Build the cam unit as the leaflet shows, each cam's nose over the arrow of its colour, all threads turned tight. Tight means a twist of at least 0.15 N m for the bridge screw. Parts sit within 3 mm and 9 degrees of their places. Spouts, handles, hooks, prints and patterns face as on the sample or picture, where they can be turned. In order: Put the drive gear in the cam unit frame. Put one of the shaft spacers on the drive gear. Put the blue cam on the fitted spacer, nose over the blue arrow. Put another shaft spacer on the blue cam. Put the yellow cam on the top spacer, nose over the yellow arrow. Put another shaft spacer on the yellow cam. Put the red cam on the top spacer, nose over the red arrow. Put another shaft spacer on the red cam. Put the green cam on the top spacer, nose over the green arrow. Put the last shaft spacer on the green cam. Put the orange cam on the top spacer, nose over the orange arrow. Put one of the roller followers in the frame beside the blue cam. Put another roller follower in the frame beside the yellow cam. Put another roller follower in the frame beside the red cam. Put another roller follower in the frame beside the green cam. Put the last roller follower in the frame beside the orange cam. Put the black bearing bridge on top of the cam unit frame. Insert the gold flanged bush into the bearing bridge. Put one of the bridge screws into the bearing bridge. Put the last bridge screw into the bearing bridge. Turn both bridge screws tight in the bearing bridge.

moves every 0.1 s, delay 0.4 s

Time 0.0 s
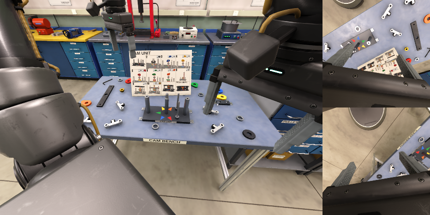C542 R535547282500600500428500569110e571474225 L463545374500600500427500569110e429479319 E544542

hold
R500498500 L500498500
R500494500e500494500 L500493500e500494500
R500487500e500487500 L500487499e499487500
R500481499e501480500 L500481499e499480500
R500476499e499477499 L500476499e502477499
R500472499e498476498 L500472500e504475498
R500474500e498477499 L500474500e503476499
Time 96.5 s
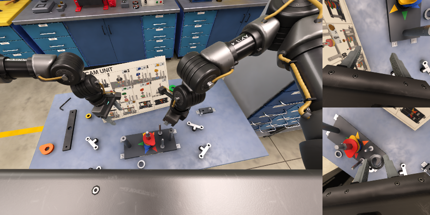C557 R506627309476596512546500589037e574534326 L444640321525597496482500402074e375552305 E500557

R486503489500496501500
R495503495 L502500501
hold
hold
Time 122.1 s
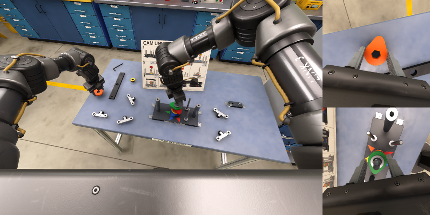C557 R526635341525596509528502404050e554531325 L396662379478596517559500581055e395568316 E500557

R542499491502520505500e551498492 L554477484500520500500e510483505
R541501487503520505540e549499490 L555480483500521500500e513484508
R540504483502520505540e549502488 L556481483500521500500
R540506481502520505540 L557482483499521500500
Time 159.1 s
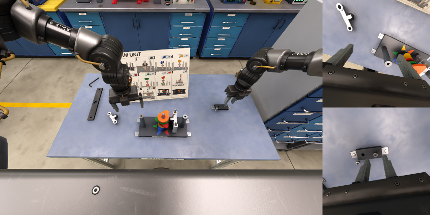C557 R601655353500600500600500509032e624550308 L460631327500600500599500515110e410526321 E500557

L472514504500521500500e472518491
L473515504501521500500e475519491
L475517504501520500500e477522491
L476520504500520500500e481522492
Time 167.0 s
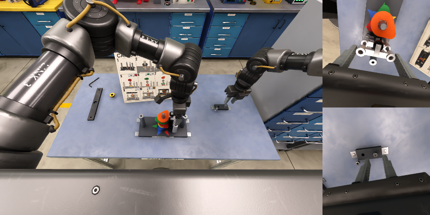C557 R601655353500600500600500509032e624550308 L518631319500600500501500600093e462537323 E500557

L500508499
L500503499
hold
hold
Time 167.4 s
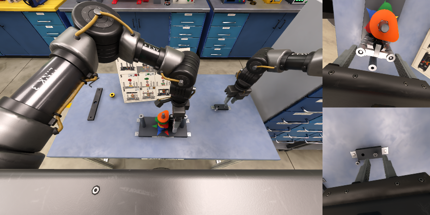C557 R601655353500600500600500509032e624550308 L518638319500600500501500600093e463541323 E500557

L500500500500500500513
hold
hold
hold
L499499500
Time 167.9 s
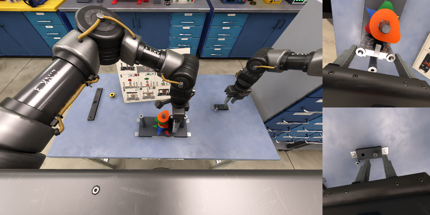C557 R601655353500600500600500509032e624550308 L518639319500600500501500600093e464543323 E500557

L499494500
L498488500
L492480502500504500500
L482476506500508500500
L467480512500512500500e467478505
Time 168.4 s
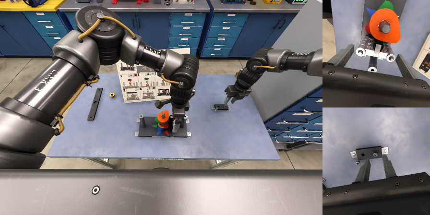C557 R601655353500600500600500509032e624550308 L518639319500600500501500600106e464543323 E500557

L454489516500515500500e457482506
L445496518500518500500e451486505
L442500519500519500500e449492503
L442502519500519500500
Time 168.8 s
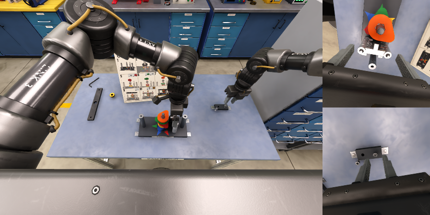C557 R601655353500600500600500509032e624550308 L515632320500600500507500600106e459538324 E500557

L444504519500518500500
L444505519500518501500
L444506519500518501460
L443508519500519500460e456499492
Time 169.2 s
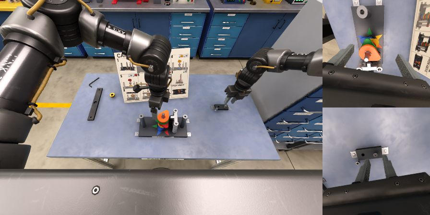C557 R601655353500600500600500509032e624550308 L494630327500600500530500595106e440531325 E500557

L444509519500519500460
L444509519500519500463
L444510519500519500500
L445511519500519500500e461512487
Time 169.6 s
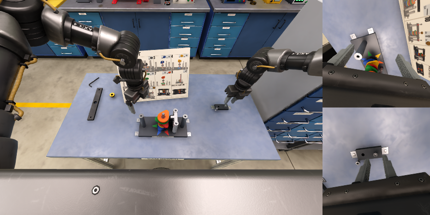C557 R601654353500600500600500509032e624550308 L471631334500600500554500584106e419531324 E500557

L445513519500518501500e464515487
L444514519501519501500e465519486
L444514519501519500500
L446516518500519500500e475518488
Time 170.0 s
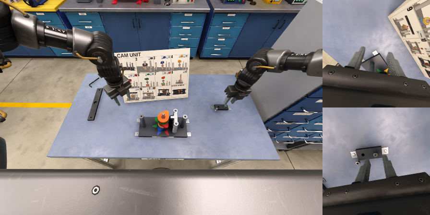C557 R601655353500600500600500509032e624550308 L448636342501600500574500567054e402532320 E500557

L446518518500519500500e479518489
L447521518501519500500e484522491
L449523518501519501500e488521494
L457524515501517501500e496521497
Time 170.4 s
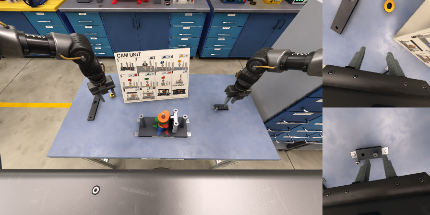C557 R601655353500600500600500509032e624550308 L426641350500600500589500545054e388539314 E500557

L465525512500514500500e499524499
L479521507500510500500e501520501
L491515504501506500500
L498508501501504501500
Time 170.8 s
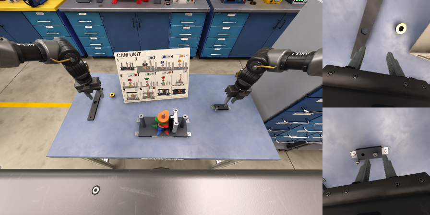C557 R601654353500600500600500509032e624550308 L404649357500600500598500521054e381547310 E500557

hold
L500499500500500500500
L500499500
hold
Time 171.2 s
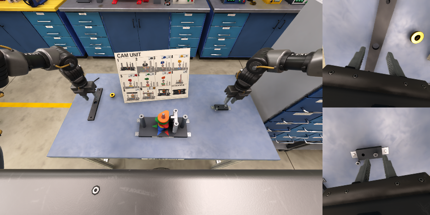C557 R601655353500600500600500509032e624550308 L394658361500600500600500505054e381555310 E500557

L500503500
L500506500
L500513500
L500520500
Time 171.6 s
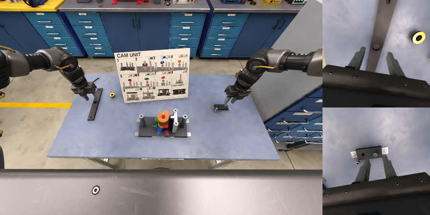C557 R601655353500600500600500509032e624550308 L393659361500600500600500504054e381555311 E500557

L500522500
L500517500
L500511500
hold
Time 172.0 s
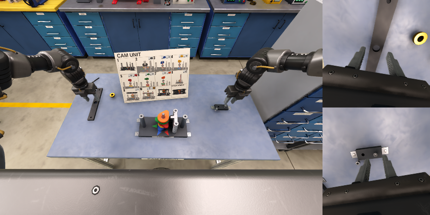C557 R601655353500600500600500509032e624550308 L393661361500600500600500504054e382557311 E500557

hold
hold
L500499500500500500469
hold
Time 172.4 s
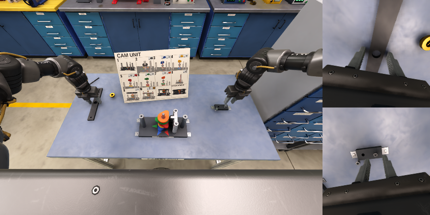C557 R601655353500600500600500509032e624550308 L393669361500600500600500504054e384562312 E500557

L500500500
hold
hold
hold
hold
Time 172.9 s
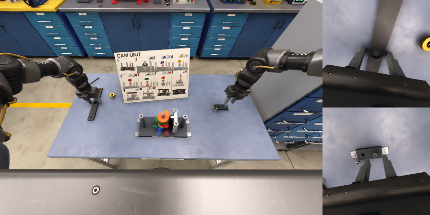C557 R601655353500600500600500509032e624550308 L393669361500600500600500504050e384562312 E500557

hold
L500494500500499500500
L502485499500498500500
L509473497501493500500
L517464493500487500500
L530459488500483500500
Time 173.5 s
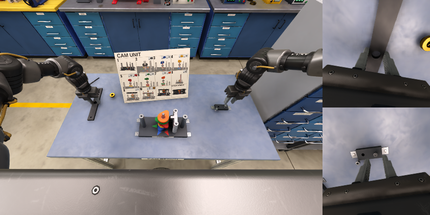C557 R601655353500600500600500509032e624550308 L393669361500600500600500504036e384562312 E500557

L540460484500481500500
L546465482500481500500
L548469481499480500500e507483505
L550473481499480500500
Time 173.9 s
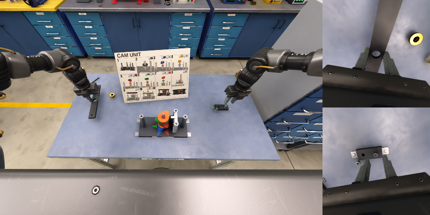C557 R601655353500600500600500509032e624550308 L398658359500600500599500517036e381556310 E500557

L552475480499481500500
L554477479500481499500e523483513
L553478479500480499500e527480514
L554479479499480499500e531480515
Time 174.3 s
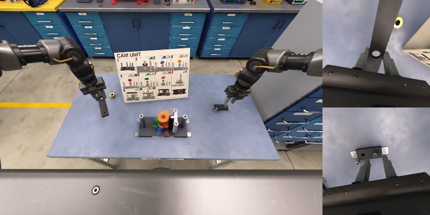C557 R601655353500600500600500509032e624550308 L417644352500600501590500544036e380549310 E500557

L555481478499480500500e537481516
L554482479500481500500e539482515
L554484479500480500500e544480514
L555485479499480499500e546482512
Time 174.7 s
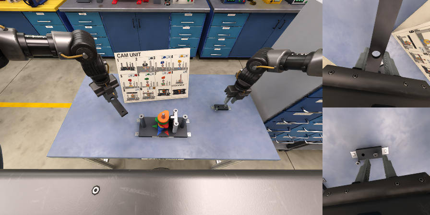C557 R601655353500600500600500509032e624550308 L438635344500600501574500567036e389542315 E500557

L555486478499480499500e547486510
L555488478500480500500
L556489478500480500500e554489506
L555492478500480500500e555488503
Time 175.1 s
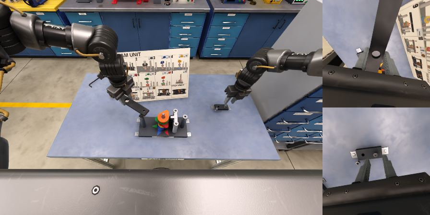C557 R601655353500600500600500509032e624550308 L460628335499600501553500585036e404535321 E500557

L554495479500481499500e552494501
L547501481500483499500e546503500
L539506485500486499500e537509500
L524510490500490500500e525510500
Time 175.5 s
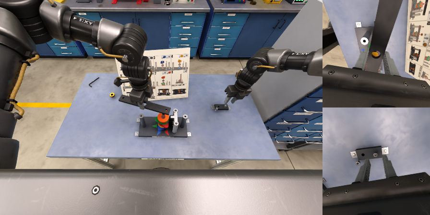C557 R601655353500600500600500509032e624550307 L483623327500600500527500596036e425530324 E500557

L511509495500494500500e511509501
L502505499e502505501
Le501501500
hold
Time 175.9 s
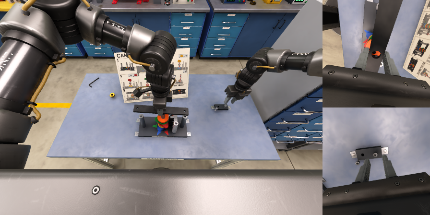C557 R601655353500600500600500509032e624550308 L501625320500600500505500600036e444530325 E500557

hold
hold
L500503499
L499508498
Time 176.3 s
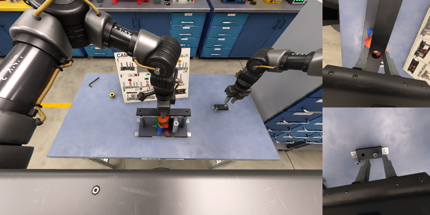C557 R601655353500600500600500509032e624550308 L503627319500600500501500600036e448532325 E500557

L499515498
L500518499
L501516499
L500511500
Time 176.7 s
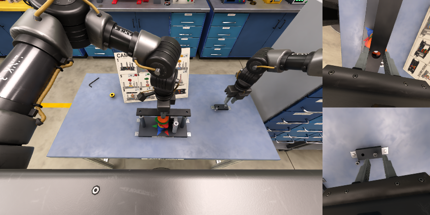C557 R601655353500600500600500509032e624550308 L503628319500600500501500600036e448532325 E500557

L500505500500499500500
hold
hold
hold
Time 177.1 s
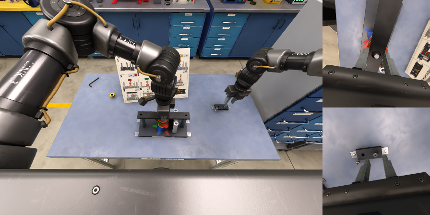C557 R601655353500600500600500509032e624550308 L503634318500600500501500600036e449538326 E500557

L499498500
L498498501
hold
L499500500
hold
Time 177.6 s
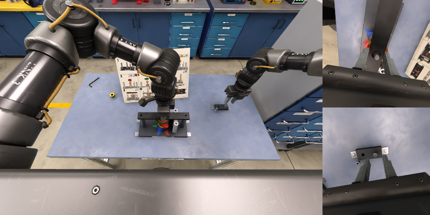C557 R601655353500600500600500509032e624550308 L503635318500600500500500600036e449539326 E500557

hold
hold
L501499500500501500500
L501498500
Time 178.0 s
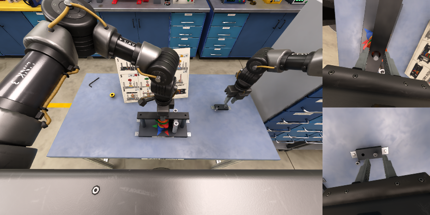C557 R601655353500600500600500509032e624550308 L502635319500600500500500600036e448539326 E500557

hold
L500500500
hold
hold
hold
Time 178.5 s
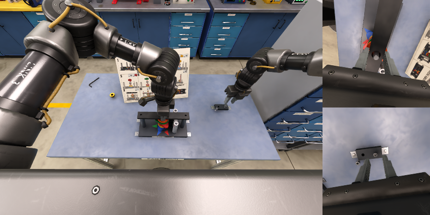C557 R601655353500600500600500509032e624550308 L502635319500600500501500600036e449539326 E500557

hold
hold
L499500499
hold
hold
hold
L499500500500500500512
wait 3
L500497500
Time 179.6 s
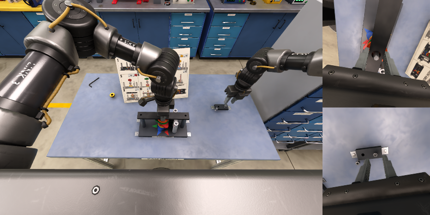C557 R601655353500600500600500509032e624550308 L502635319500600500501500600036e449539326 E500557

L500490500
L492485505
L477485515500501500500
L463489524500502499500e460488501
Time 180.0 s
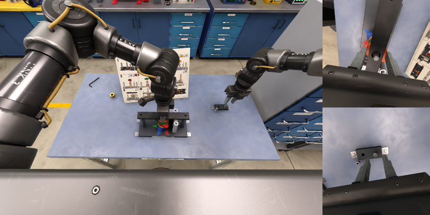C557 R601655353500600500600500509032e624550308 L502635319500600500501500600048e448539326 E500557

L454495530500503499500e454491500
L450500533e454494498
L450502534500502500500
L451503533500502501500
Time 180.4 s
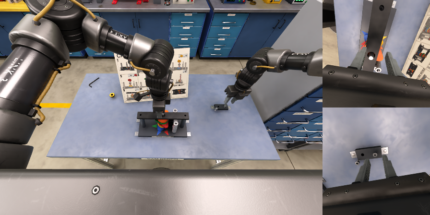C557 R601655353500600500600500509032e623550308 L496630323500600501502500600048e443535326 E500557

L450504533500503501500
L451506532500503500503
L450508533500502500500
L451510533500502500500e476504494
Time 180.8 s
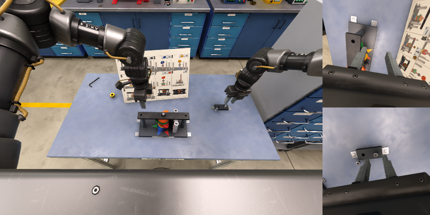C557 R601655353500600500600500509032e624550308 L477630336501600500505500600048e425533325 E500557

L452511533500502500500e479503494
L452512532501503500500
L453515531
L453519532501502501500
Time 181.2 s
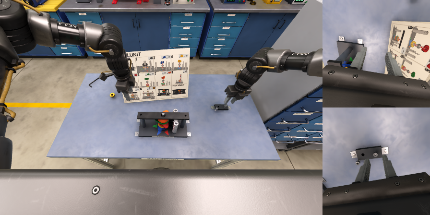C557 R601655353500600500600500509032e624550308 L456633350500600500509500600051e410535323 E500557

L454523531500503501500e494526501
L458529528500503500500
L464535524500502500500e504537504
L475535517e508535503
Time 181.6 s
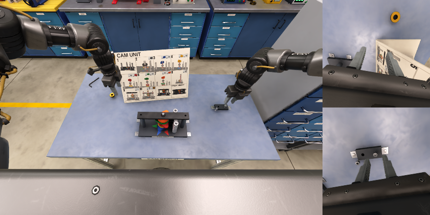C557 R601655353500600500600500509032e624550308 L436638363501600500512500599051e403537321 E500557

L487529509501501500500e507526503
L497518503
hold
hold
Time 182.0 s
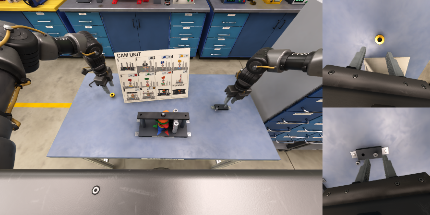C557 R601655353500600500600500509032e624550308 L420650374500600499516501599051e403549322 E500557

L500500500
hold
L500501500
L500504500
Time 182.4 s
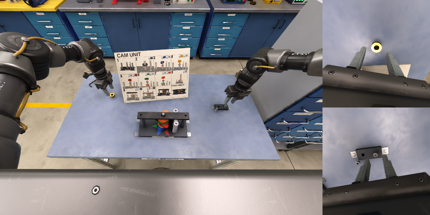C557 R601655353500600500600500509032e624550308 L418657375501600500517500599051e405557322 E500557

L500509500500501501500
L500517500
L500522501
L500520500
